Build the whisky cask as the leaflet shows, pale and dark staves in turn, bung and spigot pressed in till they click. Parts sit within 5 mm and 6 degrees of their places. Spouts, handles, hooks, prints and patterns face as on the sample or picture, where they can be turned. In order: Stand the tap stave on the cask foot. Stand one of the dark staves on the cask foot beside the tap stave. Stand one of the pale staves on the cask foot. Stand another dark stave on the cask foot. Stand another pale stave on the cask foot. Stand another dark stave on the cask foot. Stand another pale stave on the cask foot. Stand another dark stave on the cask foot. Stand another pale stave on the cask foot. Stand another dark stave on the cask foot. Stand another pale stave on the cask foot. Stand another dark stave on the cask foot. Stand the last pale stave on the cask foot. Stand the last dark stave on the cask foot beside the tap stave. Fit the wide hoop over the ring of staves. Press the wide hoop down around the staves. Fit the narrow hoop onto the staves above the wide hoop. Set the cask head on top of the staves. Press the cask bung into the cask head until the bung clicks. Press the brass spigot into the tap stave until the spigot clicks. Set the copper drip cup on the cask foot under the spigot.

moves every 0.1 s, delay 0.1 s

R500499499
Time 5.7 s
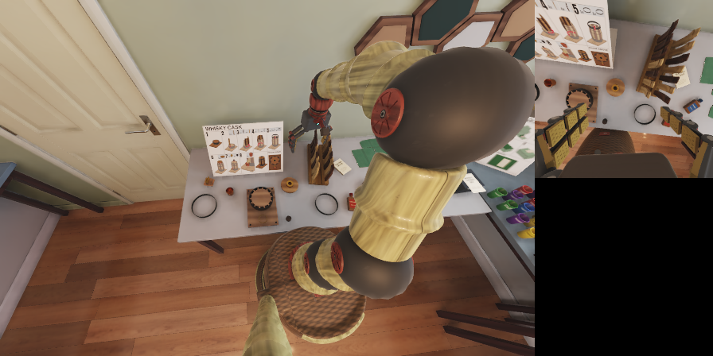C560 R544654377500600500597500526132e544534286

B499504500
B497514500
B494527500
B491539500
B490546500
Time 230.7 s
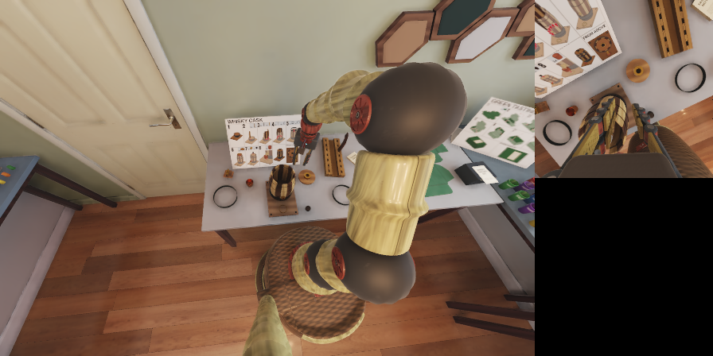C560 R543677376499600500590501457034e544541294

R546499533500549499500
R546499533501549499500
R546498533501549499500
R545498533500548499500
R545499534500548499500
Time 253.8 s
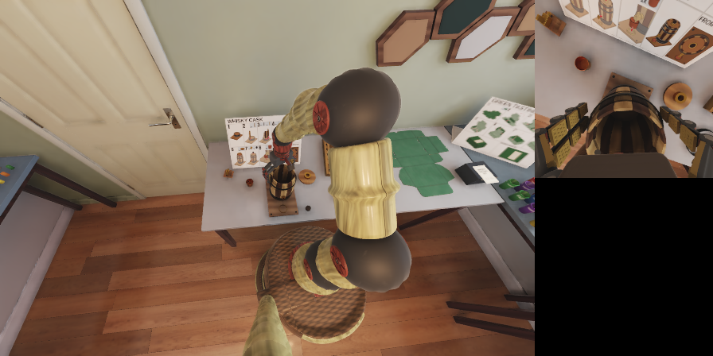C560 R516697368500600500587500549129e534547303

hold
hold
hold
hold
hold
hold
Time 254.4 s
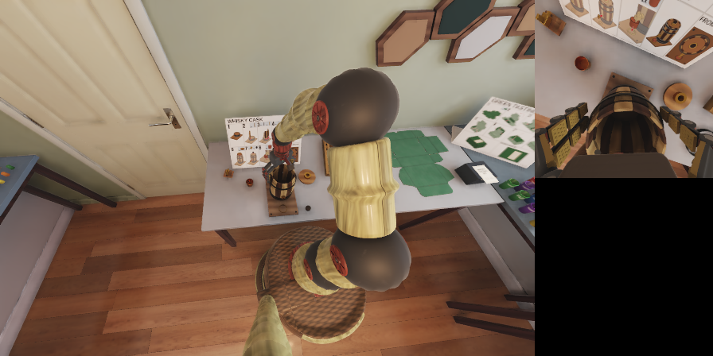C560 R516697368500600499587500550129e533547303

R501500500501501500510
R501499500
hold
hold
hold
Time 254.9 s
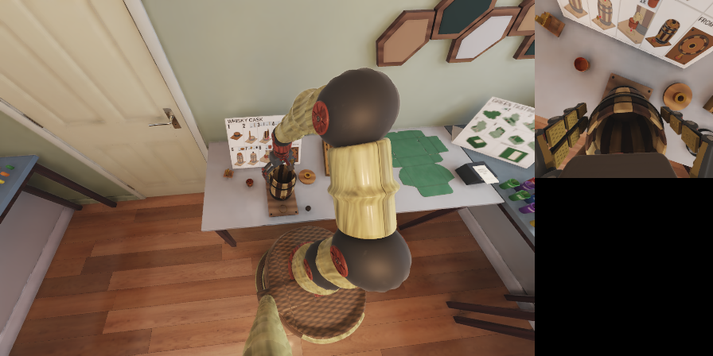C560 R516697368500600500587500549132e533547303

hold
R499497504
R497495507
R498487506
R500478501
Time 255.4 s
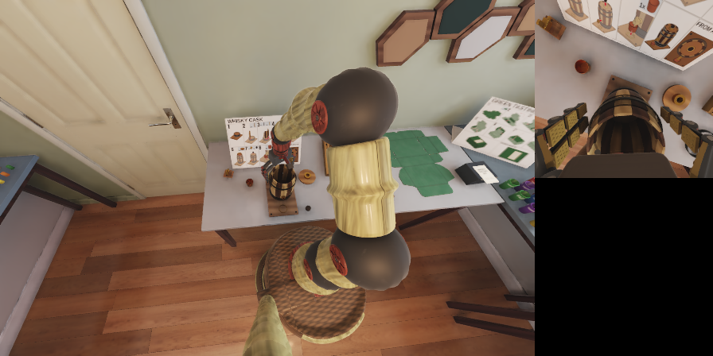C560 R515696370500600500587500549132e533548303

R501466499
R501460498
R501463499
R501472500
R501483501499500500500
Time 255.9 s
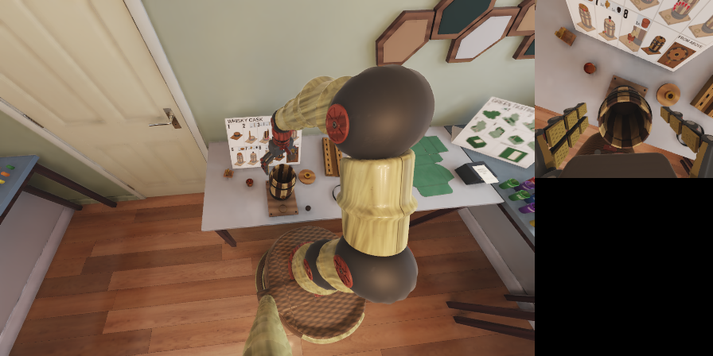C560 R515679370500600501587499549132e535542294

R501490501
hold
hold
hold
hold
R501498499500500500460
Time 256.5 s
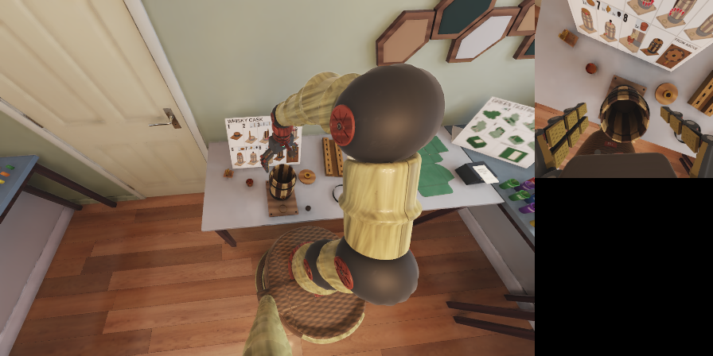C560 R515676370500600500587500549132e536540292

R501498499500500500460
R501498499500500500460
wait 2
R501499499500500501460
R501499499500500501460
R502499499500500500460
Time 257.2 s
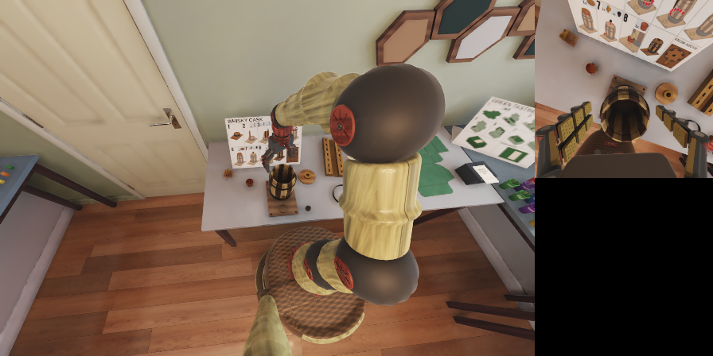C560 R515676370500600500587500549115e536540292

R502498499500500500460
R501498499500500500460
R501498500500500500460
R501499500500500500460
R501499499500500500466
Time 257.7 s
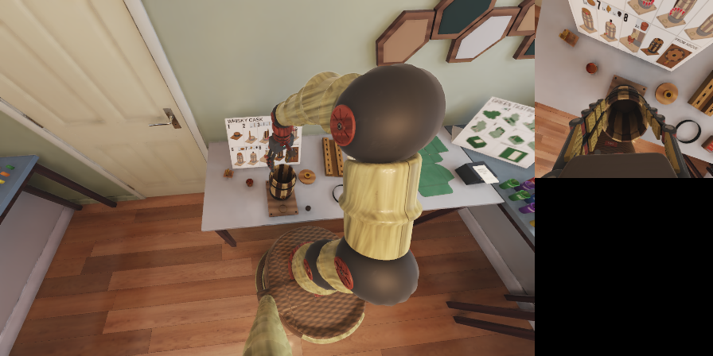C560 R515676370500600500587500549069e536540292

hold
hold
hold
hold
hold
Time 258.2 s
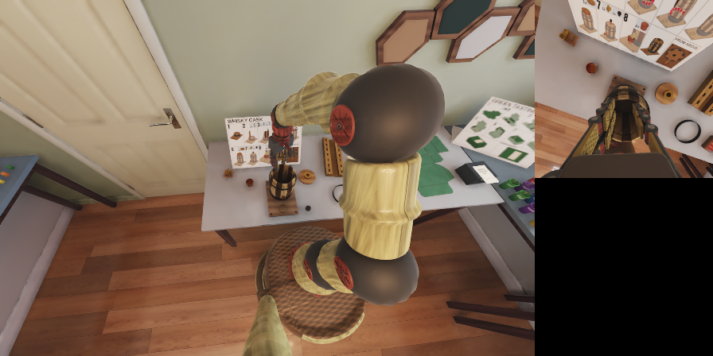C560 R515676370500600500587500549035e536540292

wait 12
R503498499
R510498497500502500500
R519497495500506500500
R530496491500509500500
R537496489501511500500
R535499490500511500500
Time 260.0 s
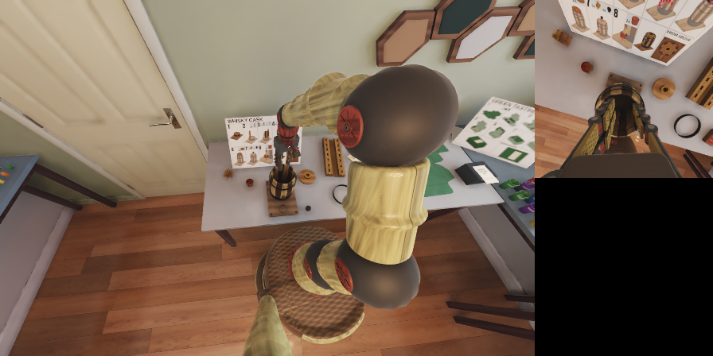C560 R522675368500600500590500543035e539539289

R527503492500509500500
R515512496
R506520498
R502523499
R501520499
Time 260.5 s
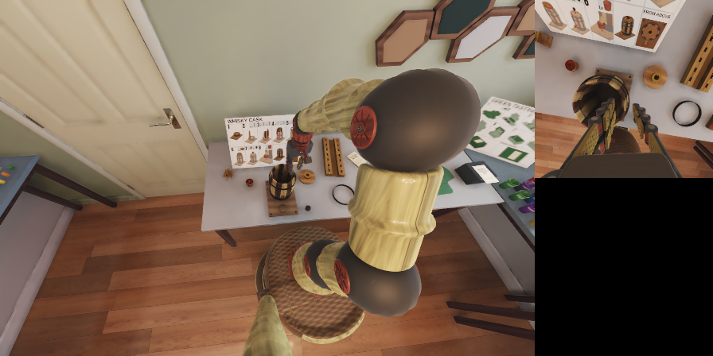C560 R533680365499600500595501531035e541540289

R501514498
R500507498
R500502499
hold
hold
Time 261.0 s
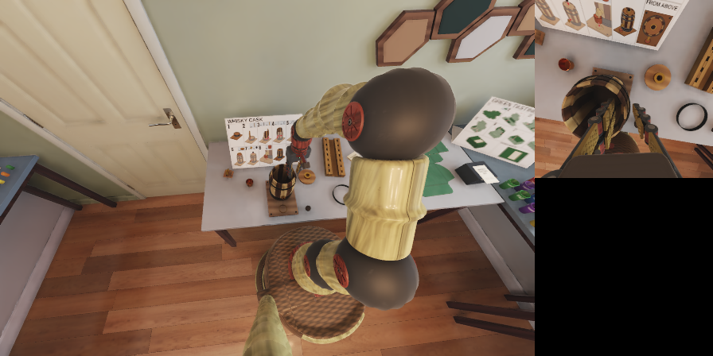C560 R533687365500600500595500531035e541542293

hold
R501498499500501500485
hold
R501499499500500500500
R501499499
hold
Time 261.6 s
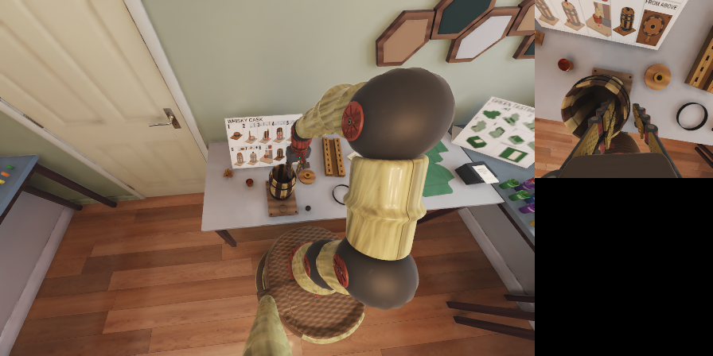C560 R533687365500600500595500531033e541542294

hold
hold
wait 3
R501500499
R501504498
R502507497
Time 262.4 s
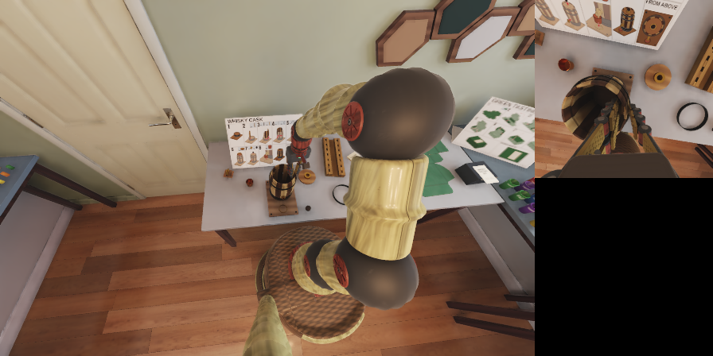C560 R533687365500600500595500531020e541542294

R502509498
R501510498
R501511498
R501511498
R501512498
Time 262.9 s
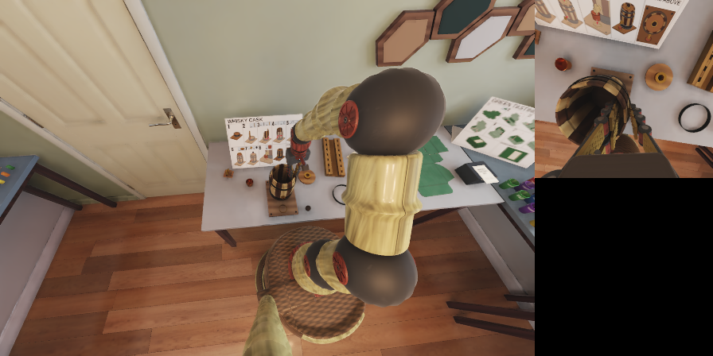C560 R533691365500600500595500531020e541544296

R501513497
R501514496
R501513496499500501500
hold
hold
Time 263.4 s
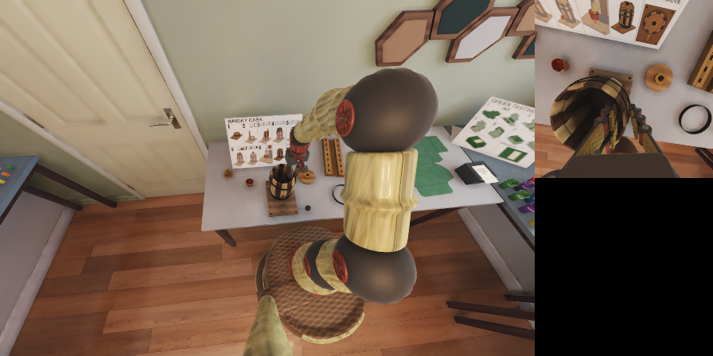C560 R533693366501600501595499530021e540545298

hold
R500506496498500502514
R500502497
R500500498
R500498498
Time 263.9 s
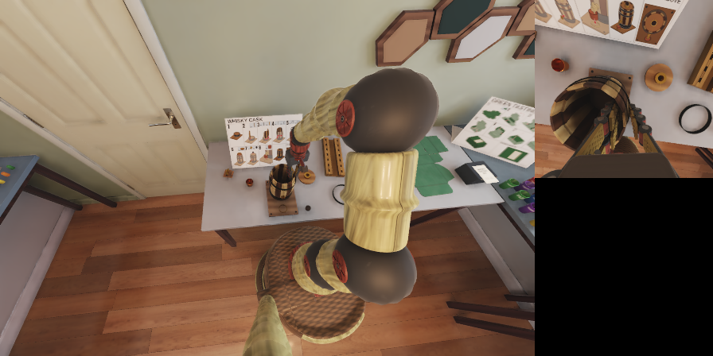C560 R533693366501600501595499530020e540544298

hold
hold
hold
hold
hold
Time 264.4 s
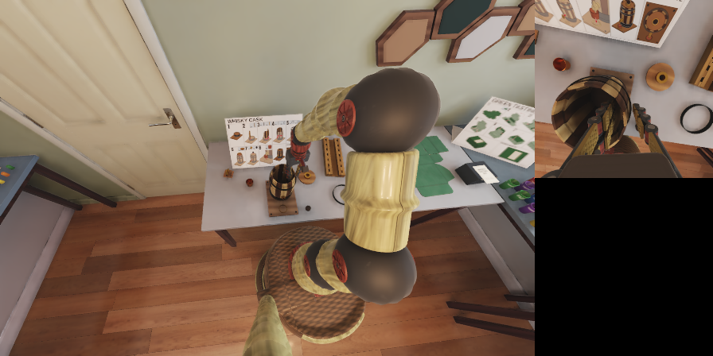C560 R533693365500600500595500530035e541544297

hold
R501489500500500500494
R501479500
R501466499
R500461498
R496464498
